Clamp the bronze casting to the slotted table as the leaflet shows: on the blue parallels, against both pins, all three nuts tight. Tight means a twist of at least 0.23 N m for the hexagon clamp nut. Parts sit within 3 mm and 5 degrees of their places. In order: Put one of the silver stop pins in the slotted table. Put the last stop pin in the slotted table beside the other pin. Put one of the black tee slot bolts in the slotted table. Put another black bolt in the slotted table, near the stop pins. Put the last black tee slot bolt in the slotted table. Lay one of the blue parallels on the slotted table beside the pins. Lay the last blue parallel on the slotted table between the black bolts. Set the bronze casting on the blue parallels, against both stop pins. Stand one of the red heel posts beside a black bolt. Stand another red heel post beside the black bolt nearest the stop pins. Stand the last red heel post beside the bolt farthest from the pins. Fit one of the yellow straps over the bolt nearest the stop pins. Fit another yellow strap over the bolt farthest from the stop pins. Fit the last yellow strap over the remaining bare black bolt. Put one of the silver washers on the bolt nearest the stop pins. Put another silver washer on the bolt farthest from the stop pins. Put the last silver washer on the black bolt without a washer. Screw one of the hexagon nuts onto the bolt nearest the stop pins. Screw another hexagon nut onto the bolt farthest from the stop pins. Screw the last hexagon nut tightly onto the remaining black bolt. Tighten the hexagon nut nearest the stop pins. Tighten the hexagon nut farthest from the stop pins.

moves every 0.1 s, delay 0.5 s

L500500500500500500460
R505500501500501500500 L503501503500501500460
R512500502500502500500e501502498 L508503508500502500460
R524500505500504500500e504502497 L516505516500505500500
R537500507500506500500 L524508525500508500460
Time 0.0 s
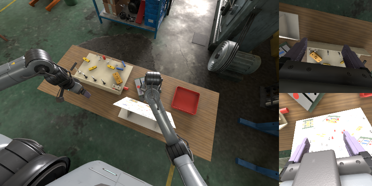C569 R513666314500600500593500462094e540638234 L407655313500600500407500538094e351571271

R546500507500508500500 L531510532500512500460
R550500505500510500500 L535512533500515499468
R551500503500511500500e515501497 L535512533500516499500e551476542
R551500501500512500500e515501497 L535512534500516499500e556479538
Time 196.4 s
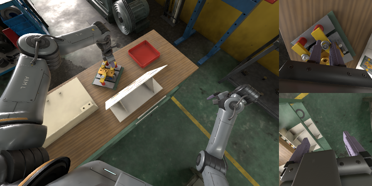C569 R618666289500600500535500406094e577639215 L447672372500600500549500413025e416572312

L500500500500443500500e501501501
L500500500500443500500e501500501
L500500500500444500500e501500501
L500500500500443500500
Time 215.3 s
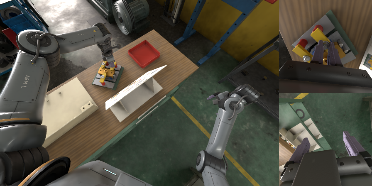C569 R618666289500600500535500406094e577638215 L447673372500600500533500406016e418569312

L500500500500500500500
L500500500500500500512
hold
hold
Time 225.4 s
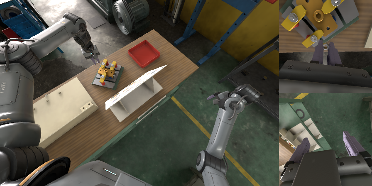C569 R622668291500600500535500407094e582641217 L425666373500600500411500455016e405576309

L499507500500494500500
L499514500500487500500
L499517500500485500500
L499516500500486500500e506506502
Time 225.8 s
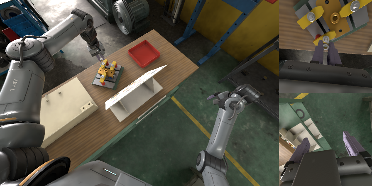C569 R622668291500600500535500407094e582641217 L433664379500600500416500446016e412576311

L500512501500491500500
L500508500
L499507500
L500505500
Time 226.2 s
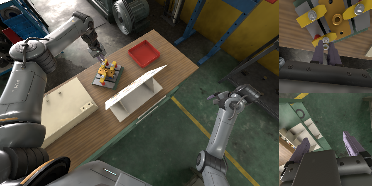C569 R622668291500600500535500407094e582641217 L433668379500600500424500435016e413578311

L501503500
L500501500
hold
hold
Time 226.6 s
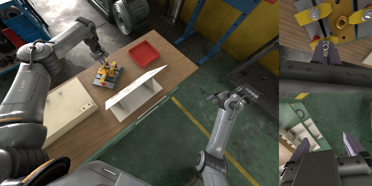C569 R618666289500600500535500406094e577639215 L428671377500600500431500428016e411579310

L500501500500524500500
L500501500500549500500
L501501500500557500500
L501501500500557500500
L501501500500557500500e501490500
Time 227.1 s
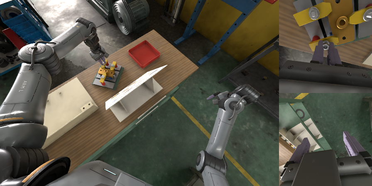C569 R618666289500600500535500406094e577639215 L428672377500600500431500428016e411579310

L501501500500557500500
L501501500500557500500
L501501500501557500500
L501501499501557500500
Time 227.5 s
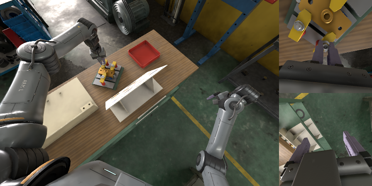C569 R618666289500600500535500406094e577639215 L428672377500600500401500488016e411578310

L500501500500557499500
L500501500500556500500e501498502
L501501500500556500500e501501500
L500501500500557500500e499502499
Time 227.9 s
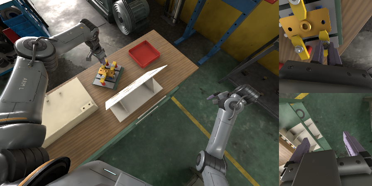C569 R618666289500600500535500406094e577639215 L428672377500600500427500568016e412574311

L500501500500557500500
L500501500500557500500e500499499
L500500500500557500500e499502499
L500500499500556500500
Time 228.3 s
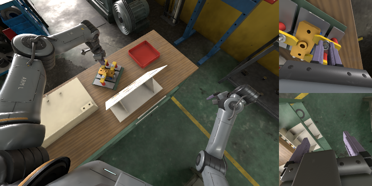C569 R618666289500600500535500406094e577639215 L428673377500600500505500600016e412572311

L500500500500556500500e499501499
L500500500500557500500
L500500500500557500500e499500500
L500500500500557500500
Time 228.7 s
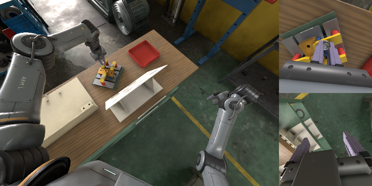C569 R618666289500600500535500406094e577639215 L428672377500600500580500560016e412571311

L500500500499556500500e502501499
L500500500500556500500e499503500
L500500500500557500500
L499500500500557500500e500498500
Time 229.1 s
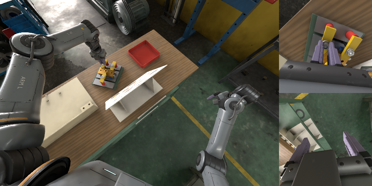C569 R618666289500600500535500406094e577638215 L428672377500600500597500477016e412571311

L500500500500553500500
L500500500500532500500
L500500500500511500500
hold
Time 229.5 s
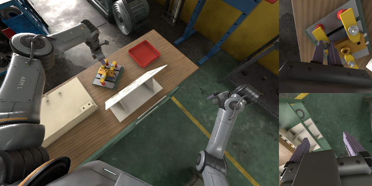C569 R618665289500600500535500406094e577638215 L428672377500600500546500411016e412571311

hold
L500500500500500500510
L500500500500500500509
hold
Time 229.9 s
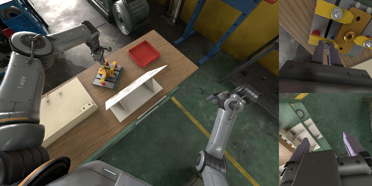C569 R618666289500600500535500406094e577639215 L428673377500600500486500401016e412570311

hold
L500500500500496500500
L500500500500476500500
L500500500500455500500
L499500500499445500500
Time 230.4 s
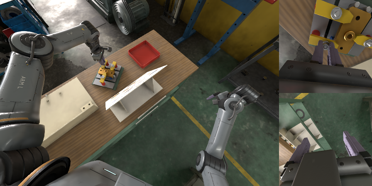C569 R618666289500600500535500406094e577639215 L428673377500600500486500401017e412570311

L500500500499443500500
L501500500500443500500
L500500500500444500500
L499500499500444500500
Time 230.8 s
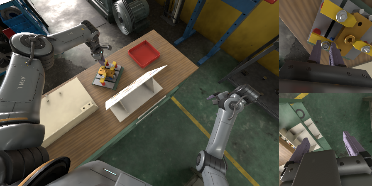C569 R618666289500600500535500406094e577639215 L429672377500600500511500401025e412571311

L500500499500443500500
L500500500500443500500
L500500501500443500500
L500501500500444500500
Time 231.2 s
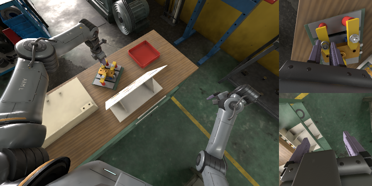C569 R618666289500600500535500406094e577639215 L429672377500600500577500436025e412575310

L500500500500443500500
L500500500499443500500e503500500
L501500500499443500500
L501500500500444500500e499500500
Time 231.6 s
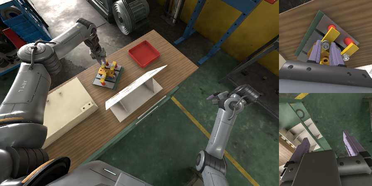C569 R618666289500600500535500406094e577639215 L428672377500600500596500528025e411579310

L500500499500443500500e498498501
L499500500500443500500
L501500501500443500500e501500500
L500500500500443500500
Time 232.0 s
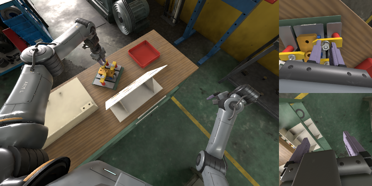C569 R618666289500600500535500406094e577639215 L428672377500600500540500592025e412581310

L500499500500444500500e500500500
L499500499499443500500e501498499
L500500500500443500500
L500500500500443500500e500501500
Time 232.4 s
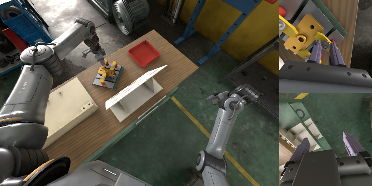C569 R618666289500600500535500406094e577639215 L429672377500600500466500594025e411581309

L500500500500447500500
L501500500500468500500
L500501499500489500500
hold
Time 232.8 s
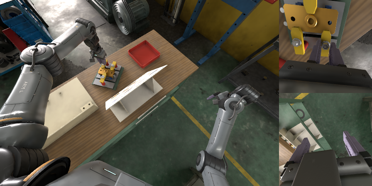C569 R618666289500600500535500406094e577639215 L428672377500600500403500524025e411581310

hold
L500500501500501500475
hold
hold
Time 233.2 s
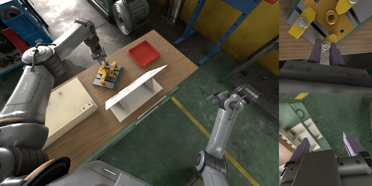C569 R618666289500600500535500406094e577639215 L429672377500600500407500463025e412582309

hold
hold
hold
L500500500500504500500
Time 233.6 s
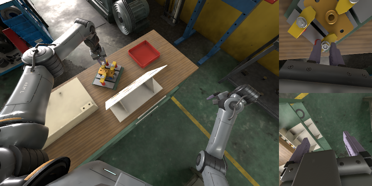C569 R618666289500600500535500406094e577639215 L428672377500600500407500463025e412582309

L500500500500524500500e498491501
L500500500500545500500
L500500500500555500500
L500500500500556500500
L500500500500557500500
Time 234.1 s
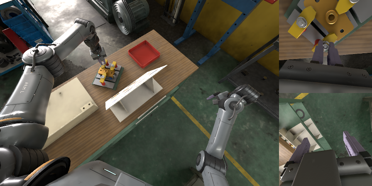C569 R618666289500600500535500406094e577639215 L428672377500600500407500463016e412582309

L500500500500557500500e501489502
L500500500500557500500
L499500500500557500500
L500500500500556500500
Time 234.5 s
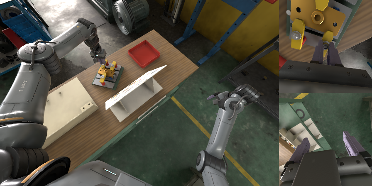C569 R618666289500600500535500406094e577638215 L428672377500600500402500520016e411578310

L500500500500556501500
L500500500500557501500
L499500500500557500500e500497500
L499500500500557500500e499502500
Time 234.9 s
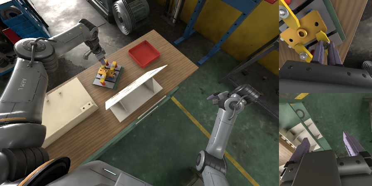C569 R618666289500600500535500406094e577638215 L428672377500600500453500588016e411575310

L500500500500556500500e500501500
L500500501500556500500e501501499
L500500501500557500500
L500500500500557500500e500500500
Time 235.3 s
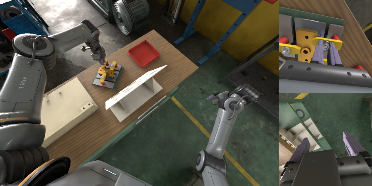C569 R618666289500600500535500406094e577639215 L428672377500600500537500593016e413571311

L501500500501557500500
L500500500500557499500e498501498
L500500501500557500500e500502500
L501500501500557500500e500502500
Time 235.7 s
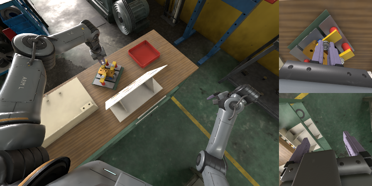C569 R618666289500600500535500406094e577638215 L428672377500600500591500542016e413571311

L501500500500557500500e500501500
L500500500500557499500
L500500500500553499500
L501500500500533500500
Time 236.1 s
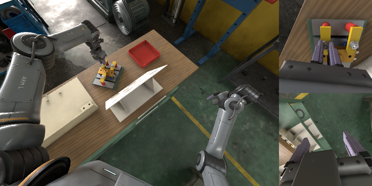C569 R618666289500600500535500406094e577638215 L428672377500600500585500448016e413571311

hold
hold
hold
L499500500501500500510
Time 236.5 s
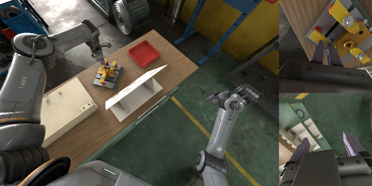C569 R618665289500600500535500406094e577638215 L428672377500600500515500401016e413571311

L499500500501500500509
L500500501500500500500
hold
L500500500500496500500
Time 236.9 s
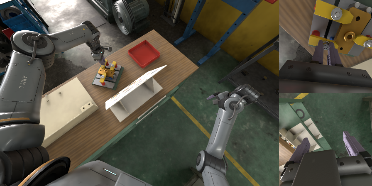C569 R618666289500600500535500406094e577639215 L429672377500600500486500401016e413569311

L499500499500476500500
L500500499500454500500
L500500501500445500500
L500500501500444500500
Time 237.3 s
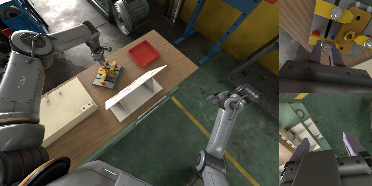C569 R618666289500600500535500406094e577638215 L428672377500600500486500401024e413569311

L500500500500443500500
L499500499500443500500
L499500500500443500500
L500500500500443500500
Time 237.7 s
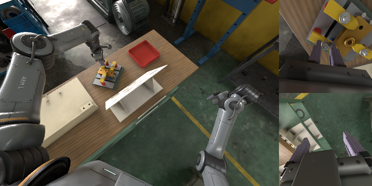C569 R618666289500600500535500406094e577638215 L429672377500600500522500402025e412571311

L501500500500444500500
L500500500500444500500
L500500500500443500500
L500500500500443500500
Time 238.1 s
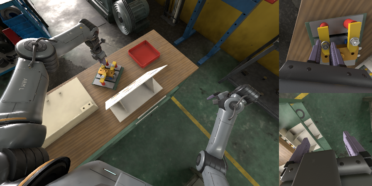C569 R618666289500600500535500406094e577639215 L428672377500600500589500454025e412576310

L500500500500443500500e501503501
L500500500500443500500e500499501
L500500500500443500500
L500500500500444500500e500501500
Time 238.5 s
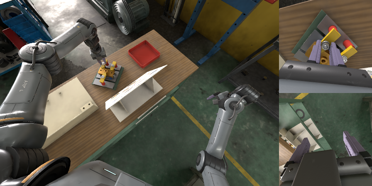C569 R618666289500600500535500406094e577638215 L428672377500600500596500528025e412579310

L500500500500444500500
L501500500500443500500e501500501
L500501499499443500500e502498500
L500500500500444500500
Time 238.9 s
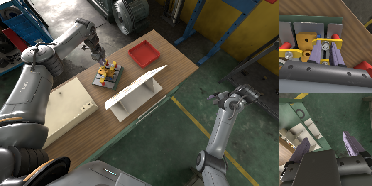C569 R618666289500600500535500406094e577639215 L428672377500600500530500595025e412581310

L500500500500443500500e500500500
L499500500500443500500
L500499500500443500500e500500500
L500500499500447500500
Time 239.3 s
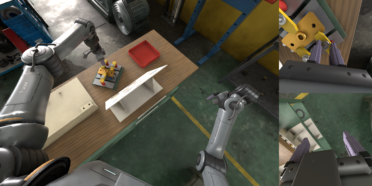C569 R618666289500600500535500406094e577639215 L429672377500600500456500590025e412582309

L500500500500467500500e500498500
hold
hold
hold
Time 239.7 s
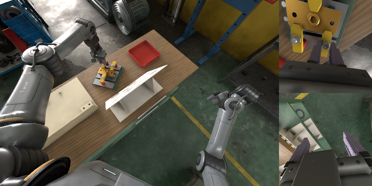C569 R618666289500600500535500406094e577638215 L428672377500600500401500513025e412582310

L500500500500500500475
hold
hold
hold
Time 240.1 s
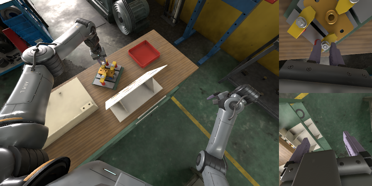C569 R618666289500600500535500406094e577638215 L428672377500600500407500463025e412581310

hold
hold
L500500500500504500500
L500500500500524500500
L500500500500546500500
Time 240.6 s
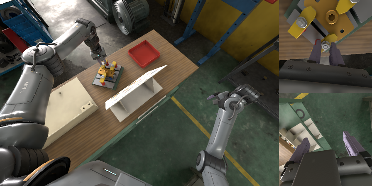C569 R618666289500600500535500406094e577638215 L429672377500600500407500463024e412581310

L500500500500555500500
L500500500500556500500
L500500500500557500500
L500500500500557500500e500489502
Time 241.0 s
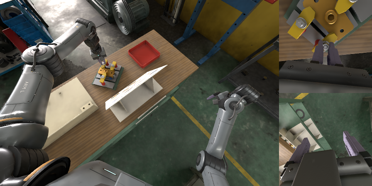C569 R618666289500600500535500406094e577638215 L429672377500600500406500465016e412581310

L501500500500557500500
L500500500500557500500
L500500500500556500500
L500500500500557500500
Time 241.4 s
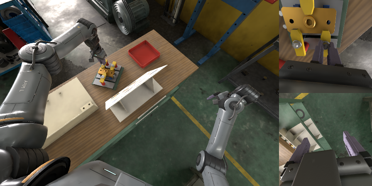C569 R618666289500600500535500406094e577639215 L429673377500600500414500550016e412579310

L500500500500557500500
L500500500500556500500
L500500500500556500500e501498500
L500500500500557500500
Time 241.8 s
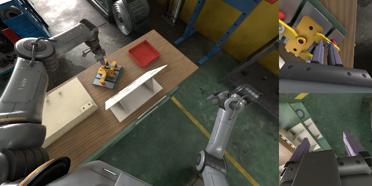C569 R618666289500600500535500406094e577638215 L429672377500600500483500599016e412575310

L500500500500557500500e499500499
L500500500501557500500e497502500
L500500500500557500500
L500500500500557500500e500498500
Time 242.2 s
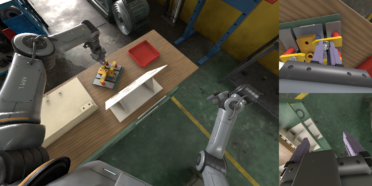C569 R618666289500600500535500406094e577638215 L429672377500600500565500576016e413571311

L500500500500557500500e498502500
L500500500500556500500e499502500
L500500501500556500500e500502499
L500500501500557500500
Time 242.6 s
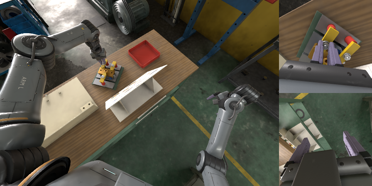C569 R618665289500600500535500406094e577638215 L429672377500600500600500499016e412571311

L500500500500557500500e500496500
L500500501500553500500
L500500501500533499500
hold
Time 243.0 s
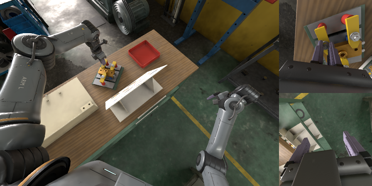C569 R618666289500600500535500406094e577638215 L429673377500600500564500423016e412571311

hold
hold
hold
hold
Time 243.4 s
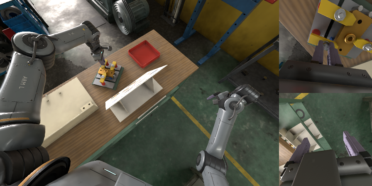C569 R618666289500600500535500406094e577638215 L428673377500600500495500400016e413570311

hold
L501500501
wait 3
L500500501501501500510
L500500501501501500509
hold
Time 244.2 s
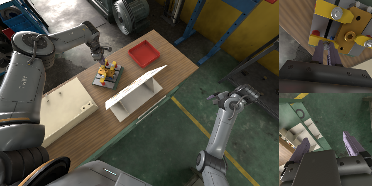C569 R618666289500600500535500406094e577639215 L428673377500600500486500401016e413570311

hold
L500500500
hold
L500500500500487500500
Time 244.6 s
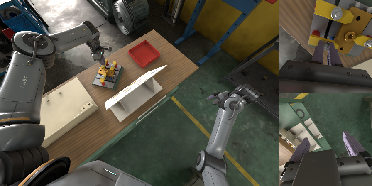C569 R618666289500600500535500406094e577639215 L429673377500600500485500401016e413570311

L501500500500463500500
L500500499500448500500
L500500499500444500500
L499500500500443500500
